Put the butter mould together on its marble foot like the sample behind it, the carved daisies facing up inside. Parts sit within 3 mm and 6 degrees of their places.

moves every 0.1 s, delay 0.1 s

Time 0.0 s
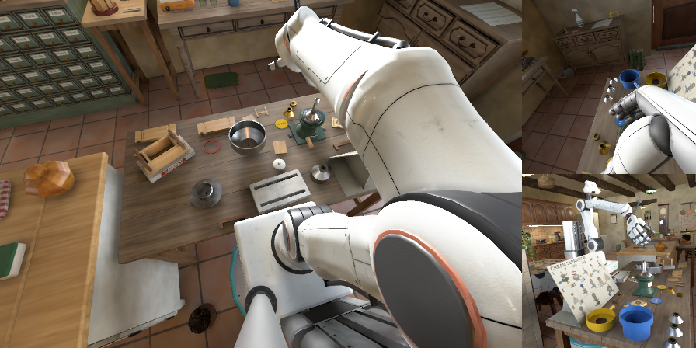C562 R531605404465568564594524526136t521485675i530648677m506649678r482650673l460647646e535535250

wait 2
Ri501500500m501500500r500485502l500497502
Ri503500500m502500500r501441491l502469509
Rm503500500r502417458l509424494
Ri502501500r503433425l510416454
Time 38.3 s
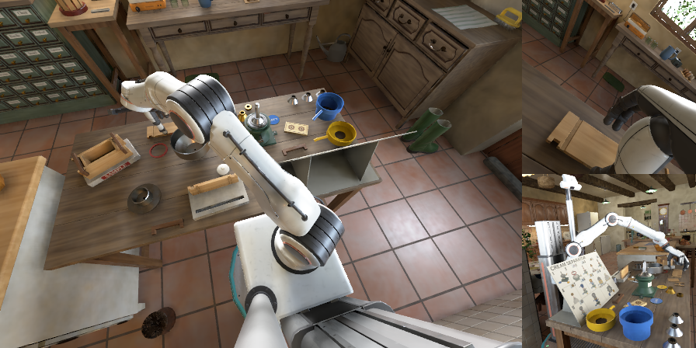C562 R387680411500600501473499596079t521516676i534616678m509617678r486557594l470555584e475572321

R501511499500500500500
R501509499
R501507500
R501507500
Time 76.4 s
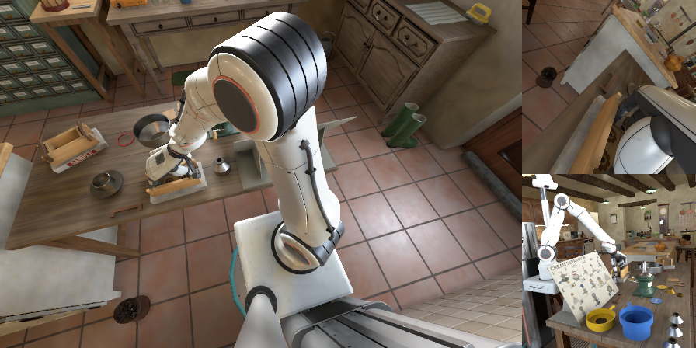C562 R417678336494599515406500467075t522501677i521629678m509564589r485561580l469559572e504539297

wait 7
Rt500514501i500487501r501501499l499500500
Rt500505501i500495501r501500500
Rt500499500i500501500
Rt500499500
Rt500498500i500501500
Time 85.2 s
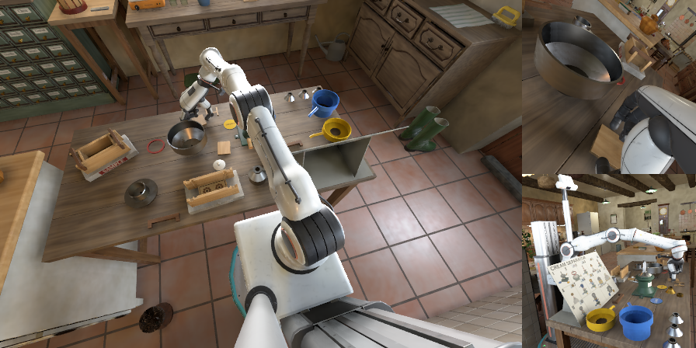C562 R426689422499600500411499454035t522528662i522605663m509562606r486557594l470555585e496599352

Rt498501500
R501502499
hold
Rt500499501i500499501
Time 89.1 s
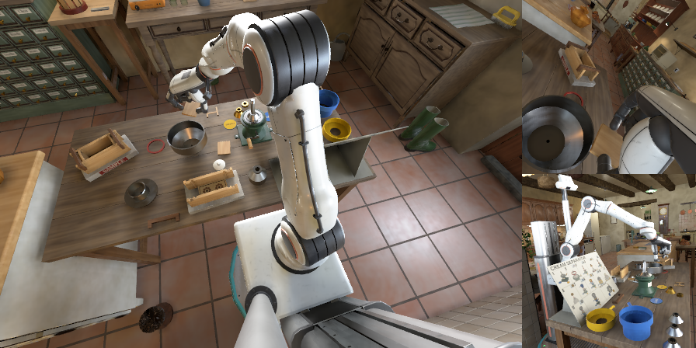C562 R429652401487599510404485524030t522531658i524601659m509564589r485561579l468559572e513541309

R506499468499529503500
R506499469498529503500
R505500474498523503500
R503500483498515502500
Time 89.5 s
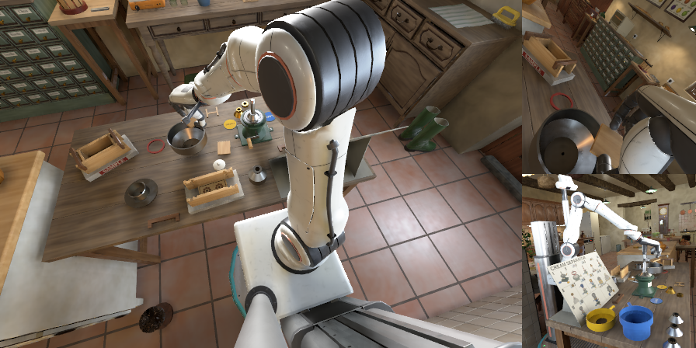C562 R432652388488598514424481563030t522531658i524601659m509564589r485561579l468559572e518535292

R503501490498509501500
R502502491498508501500
R503502491498508501500
R502501491499507501500
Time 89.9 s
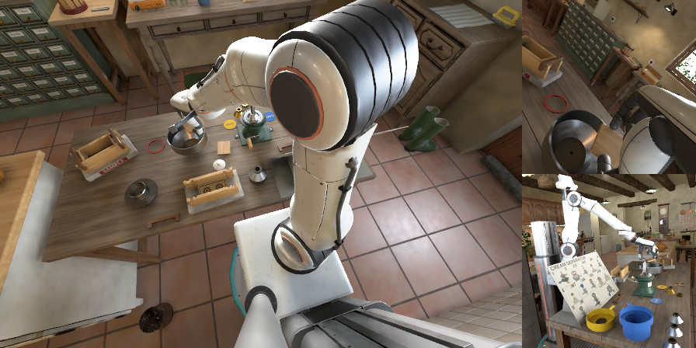C562 R433652383487598514436481575030t522531658i524601659m509564589r485561579l468559572e520534288

R502500491499508502500
R503501485498514504500
R506500477496522507500
R506500472495526508500
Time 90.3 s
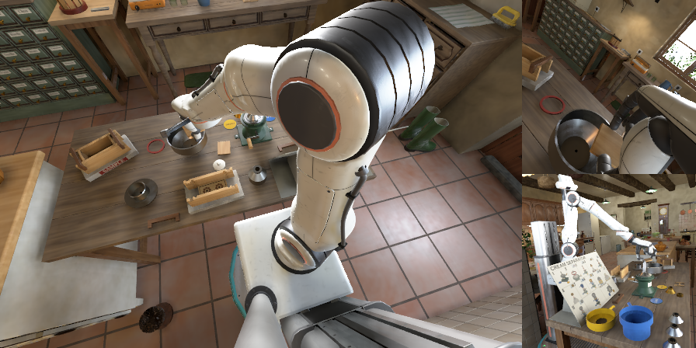C562 R433652377484598514453481586030t522531658i524601659m509564589r485561579l468559572e522533283

R506500471494527507500
R507501471494527506500
R507502470493528506500
R506502469493528506500
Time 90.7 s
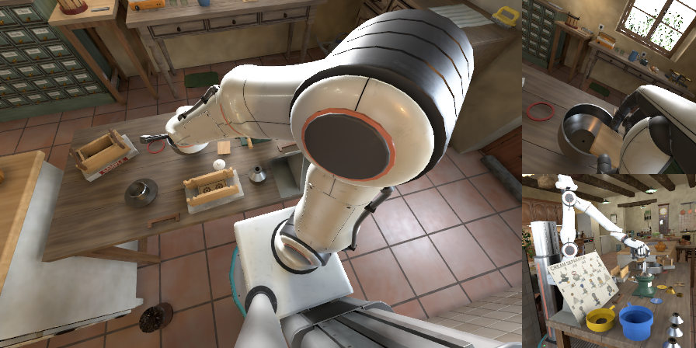C562 R436652365478597514494484599030t522531658i524601659m509564589r485561579l468559572e525532278

R506501469493528506500
R506500469493528504500
R505501468493527502500
R504503468492527500500
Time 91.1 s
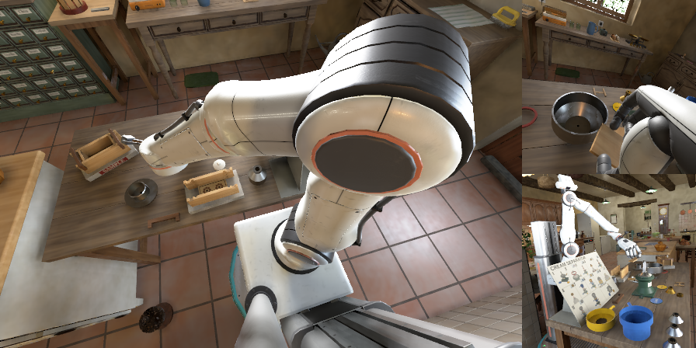C562 R439652351476596516538494592030t522531658i524601659m509564589r485561579l468559572e522532278

R504506469491528498500
R503509470490528495500
R502512472489527493500
R502515474488526492500
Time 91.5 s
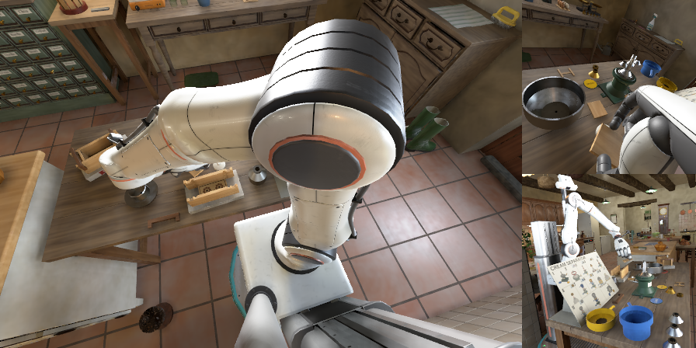C562 R441655338486598514573501568030t522531658i524601659m509564589r485561579l468559572e509535280

R502517476488526492500
R502516481490521493500
R501512487492515494500
R501506493495508497500
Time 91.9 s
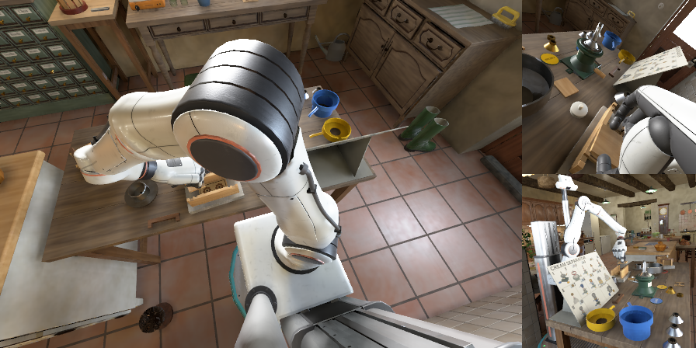C562 R443662327501600502593498536030t522531658i524601659m509564589r485561579l468559572e495540285

R500502498497503499500
hold
R501500500
hold
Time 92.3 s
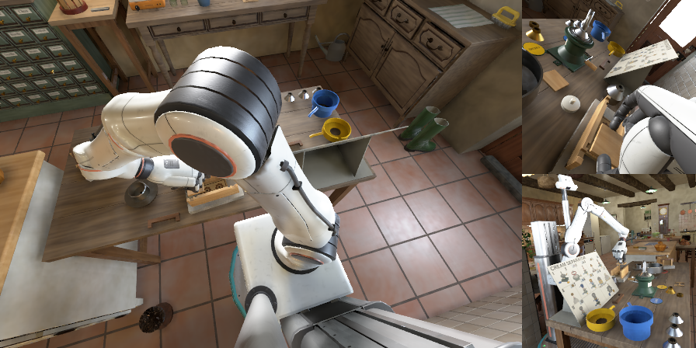C562 R443662326502600499594498533030t522531658i524601659m509564589r485561579l468559572e494541286

R500505500500500501500
R499512501501500502500
R500513501
R500508500
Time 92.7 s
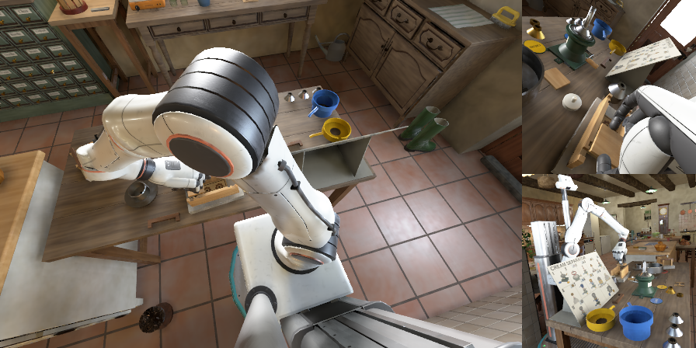C562 R442666327501600500594499533030t522531658i524601659m509564589r485561579l468559572e492542286

R501504500
R501502500
hold
hold
R501499500
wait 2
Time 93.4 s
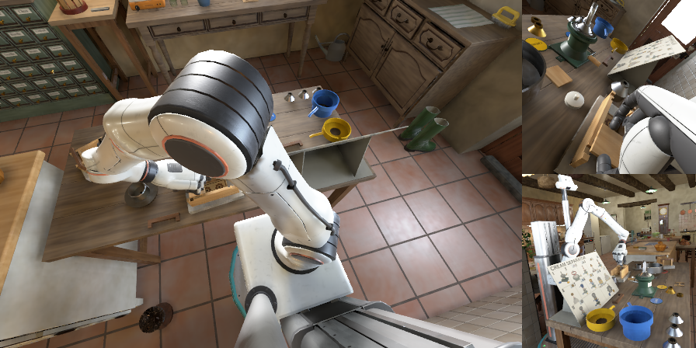C562 R442668327501600500594499533031t523531658i524601659m509564589r485561579l468559572e492542286

hold
Rt501509498i501492498
Rt500503499i500497499
Rt500499501i500500501
Rt498499503i500501503
Rt500497505i499502505
Rt501497506i499503506
Rt502497506i499503506
Rt502498504
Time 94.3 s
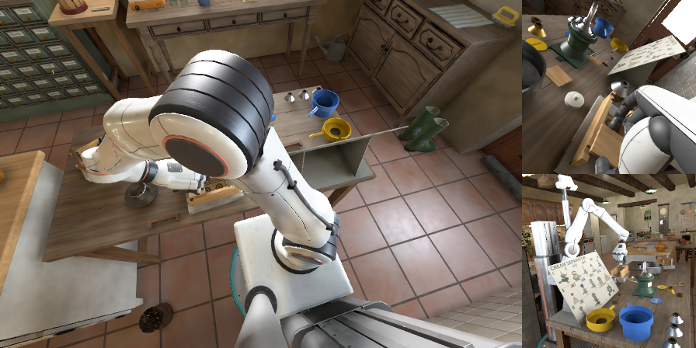C562 R442668327501600500594499533036t523527664i522605665m509564589r485561579l468559572e492542286

R501500500t497500501r501500500l499500500
Rt498500500m500498506r501499502l500499502
R501499499500500501500t498499499i499501499m500499508r501497509l501497507
R505495494498500507500t500499499m500500508r499498506l501498505
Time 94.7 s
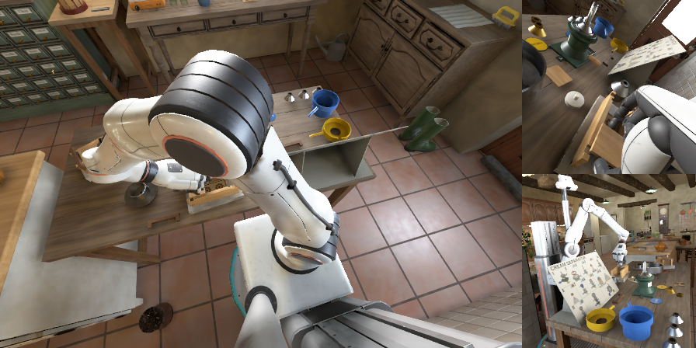C562 R442668327501600500594499533037t522527667i522606668m509563593r486560581l468558574e492542286

R509491491495500513500m500500508r500496506l502498507
R510492495494500516500m500499507r500497505l501499506
R508497500494500517500m500499506l501499505
R507501502494500517500r500500503
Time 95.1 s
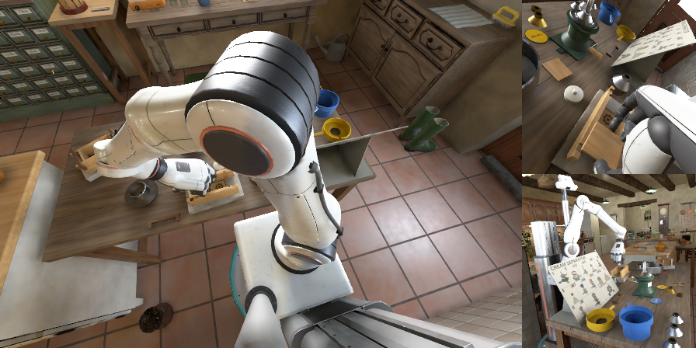C562 R444666324481598493592520533038t521526666i521607667m509562603r486556590l469555583e508535283

R506503502494500517500r500501502l501500501
R505504501495500515500
R503505501495500513500r499501502
R499504499496500510500
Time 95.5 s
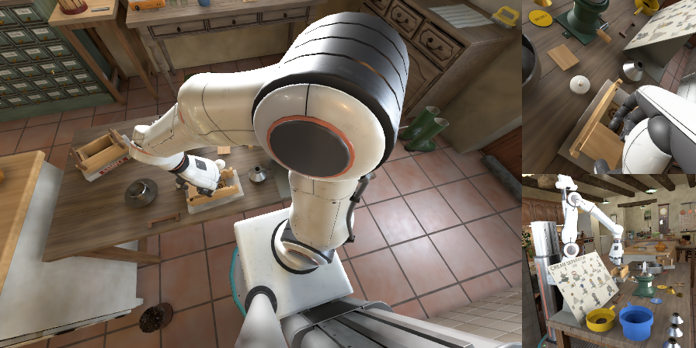C562 R444667324458590485584544530038t521526666i521607667m509562605r486556592l470555584e519533281

R495502498498500507500
R492500497499500505500
R491498497499500503500
R493496497
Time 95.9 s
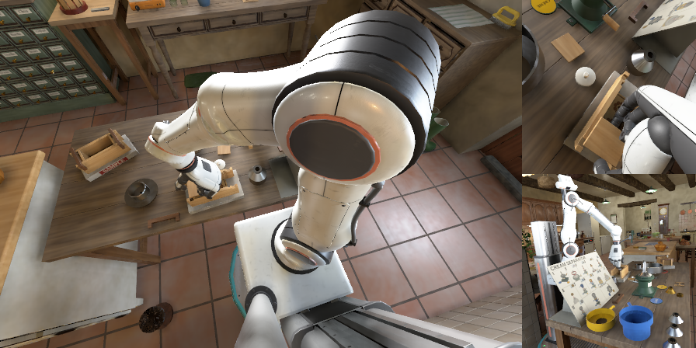C562 R441668323449584483579554528038t521526666i521607667m509562605r486557594l470555584e520532280

R497494498
R501492500
R502490500
R501488500
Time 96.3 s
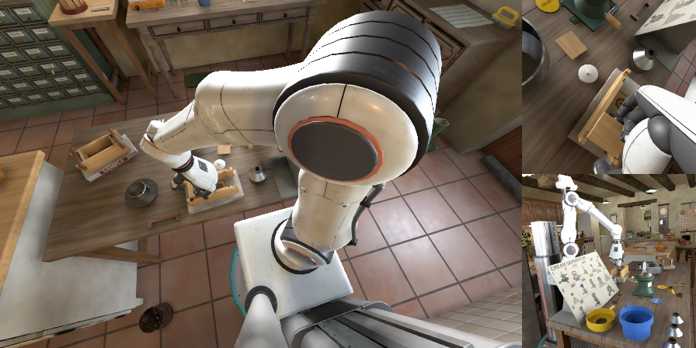C562 R439665322449584482579554528038t521526666i521607667m509562605r486557594l470555584e522532279

R499487500
R497487499
R496489498
R497492499
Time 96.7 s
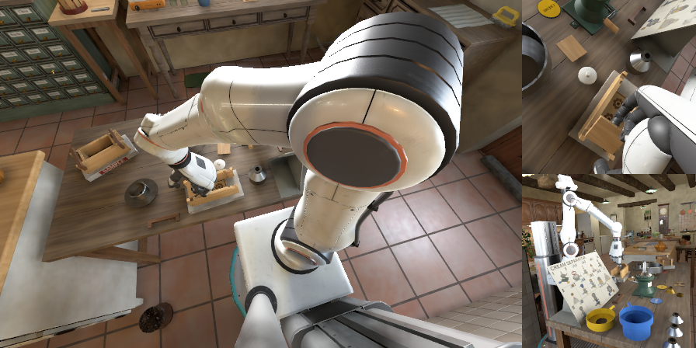C562 R438660322449584482579554528038t521526666i521607667m509562605r486557594l470555584e524532278

hold
R502502500
R505505501
R505504501
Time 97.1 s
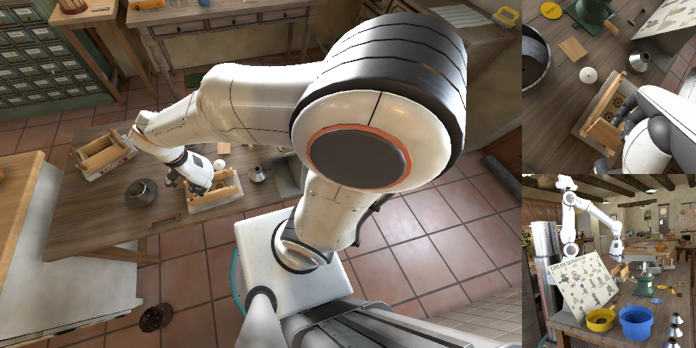C562 R438660322449584482579554528038t521526666i521607667m509562605r486557594l470555584e524532278

hold
hold
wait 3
R501500501
hold
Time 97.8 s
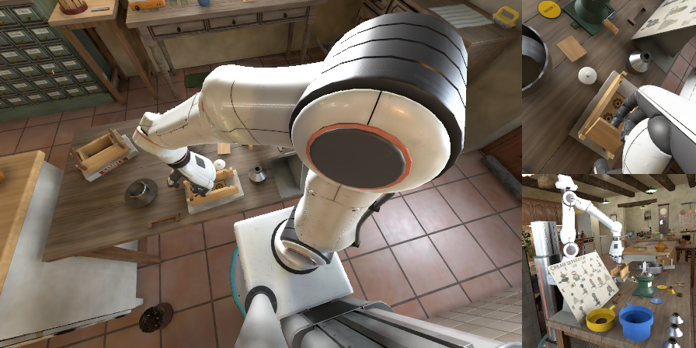C562 R439660322449584482579554528038t521526666i521607667m509562605r486557594l470555584e524532278

hold
hold
R501500500t501505491i502495491
R502501500499501500500
R503503500498502501500t502504491i502496492
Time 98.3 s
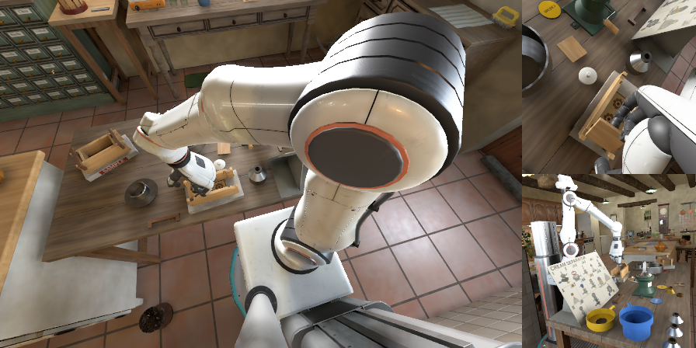C562 R439661322449584482579554527031t522530658i523602659m509562605r486557594l470555584e523532279

R504503501t501503496i501496497
R504503501498501500500t501503498i501495499
R504503501498502500500t500503500i500495500
R504504501t500503500i500495500
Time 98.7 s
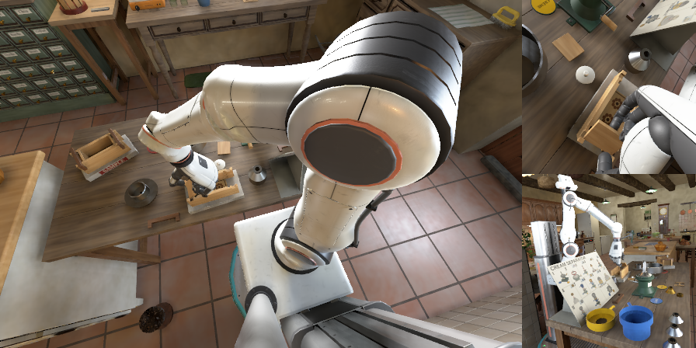C562 R440662322448583481580556524024t523534655i524597656m509562605r486557594l470555584e523532279

R504503500499501501500t500503500i500495500
R503502500499501501500t501505500i501495500
R502502500499501500500i501495500
R502501500t501504500i501495500
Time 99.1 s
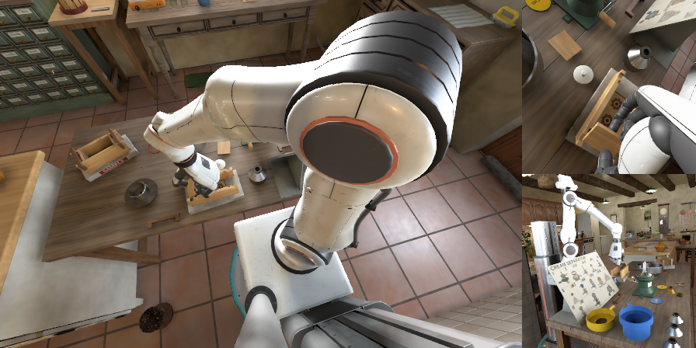C562 R441664322447582481580557522016t524539655i525591657m509562605r486557594l470555584e523532279

Rt500503500i500495500
Rt500503500i500495500
Rt500503500i500495500
Rt500504500i500495500
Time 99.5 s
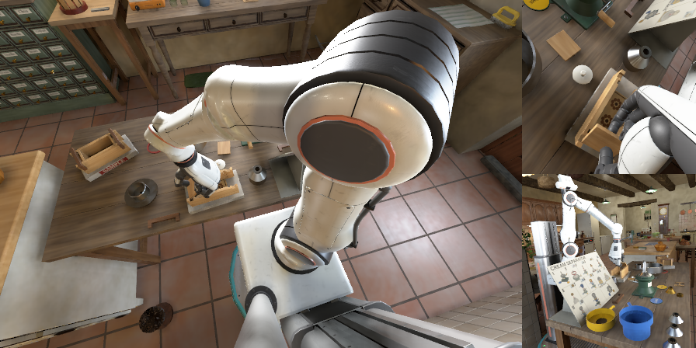C562 R441664322447582481580557521010t524543655i525585657m509562605r486557594l470555584e523532280

Rt500504500i501495500
Rt500504500i501495500
Rt500504500i501494500
Rt500505500i500494500
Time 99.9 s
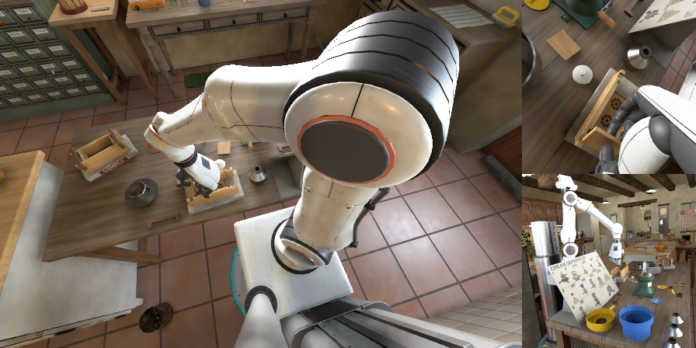C562 R441664322447582481580556521002t524548655i526579657m509562605r486557594l470555584e523532280

Rt500505500i500495500
Rt500500499i500499499
Rt501501499i501497498r500500499
Rt501504498i501495497m500500496r500501497l500501497
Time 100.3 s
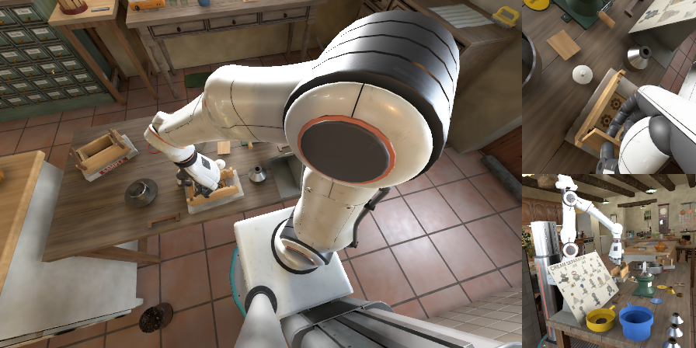C562 R441664322447582481580556521000t524549655i526576657m509562605r486557593l470555584e523532280

Rt501506498i501494497r500500496l501500496
R501498500m500500495r500500496l501501496
R502494501499499499500t500506497i501494497m500500495r500500496l501501496
R504489503498498498500r500501496
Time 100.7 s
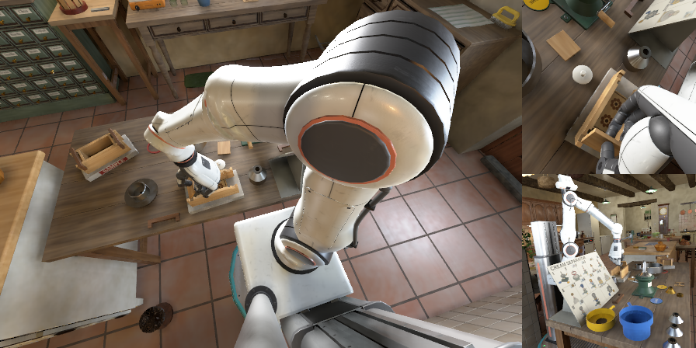C562 R441663323447583480580556522000t525551654i527575657m509562599r486557588l470557579e523532279

R512490506498498498500m500500496r500501496l500501497
R521493508499499498500m500500496r500501496l500501497
R529495510499499498500
R532496512499498498500m500500496r500501496l500501497
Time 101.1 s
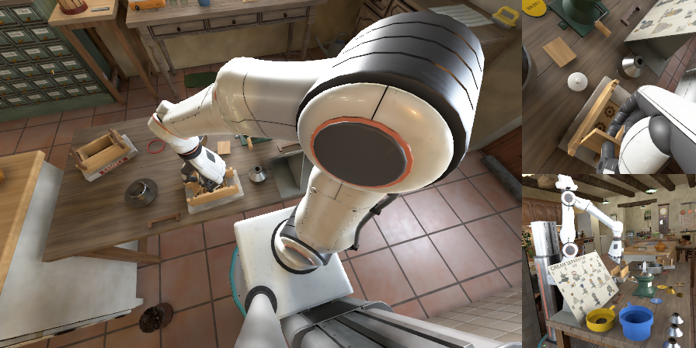C562 R450660326450584477581554522000t524551654i527575657m509562594r486558583l469558575e527532278

R536497513498498498500
R537498514498499498500m500501497r500502498l500501497
R537499514499499497500
R534501512499499497500m500502498r499502499
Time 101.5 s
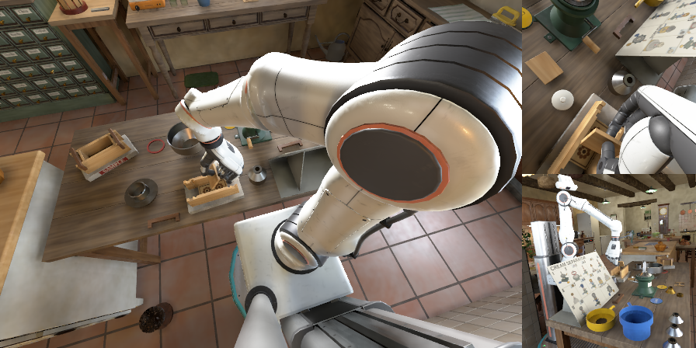C562 R465659331453584473582553523000t524551654i526575657m509563590r486560580l469559572e531531274

R529502510499499497500
R524503508
R514502505
hold
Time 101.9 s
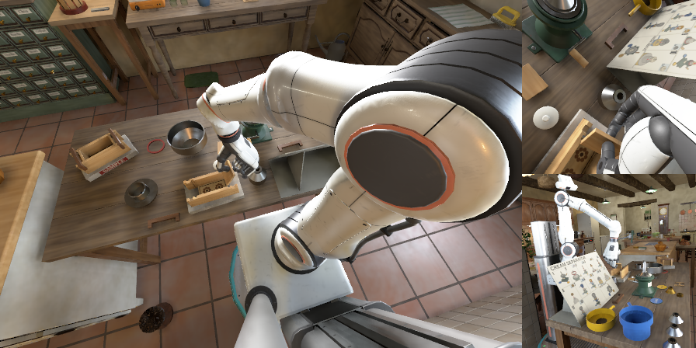C562 R475660335455584471582552523000t524551654i526575657m509565589r486561580l469559572e532531273

R501500500
R500500500500499499500
hold
hold
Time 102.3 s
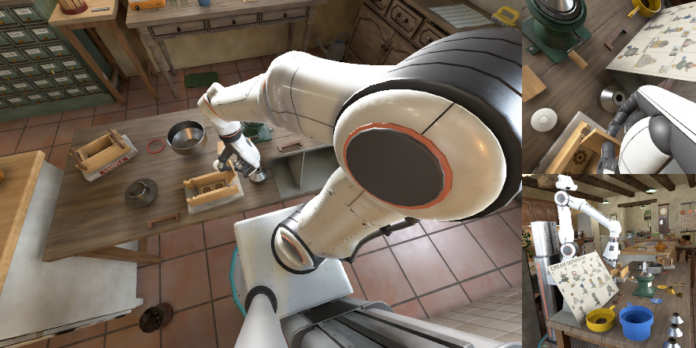C562 R475660335456585471583551523000t524551654i526575657m509565589r486561580l469559572e532531274

R501502499499502500500
R501504498498503500500
R501504499498502500500
R501503500499501500500
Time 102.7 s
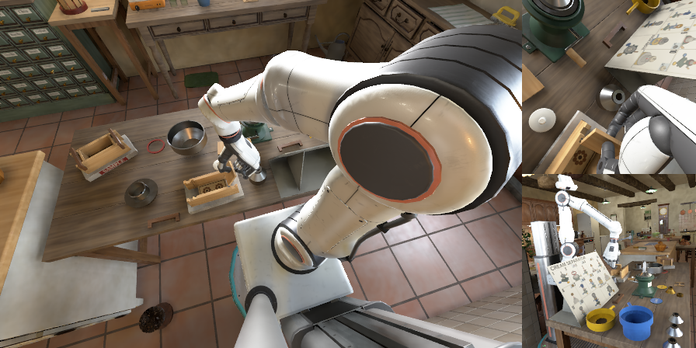C562 R475661334455584470584551520000t524551654i526575657m509565589r486561580l469559572e531531275

R500502502500501500500
R500501502502502501500
R500501499506504502500
R501502494508506503500
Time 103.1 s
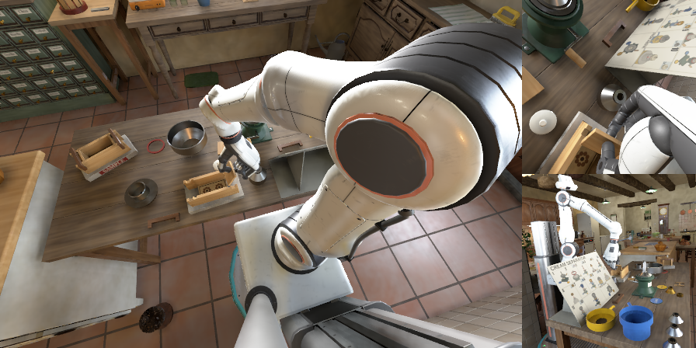C562 R475662335453585475584552519000t524551654i526575657m509565589r486561580l469559572e532531273

R501502494506504502500
R500501496503502498500
R497498497504501489500
R493496497506500482500
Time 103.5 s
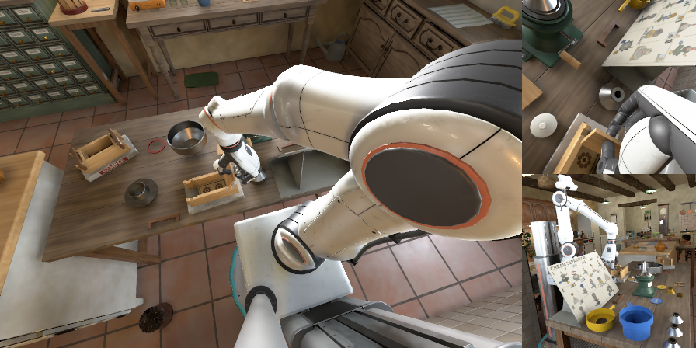C562 R475663333457589484587546519000t524551654i526575657m509565589r486561580l469559572e534532272

R491496497506499481500
R492498497506500482500
R492500497506500483500
R492501497505500483500
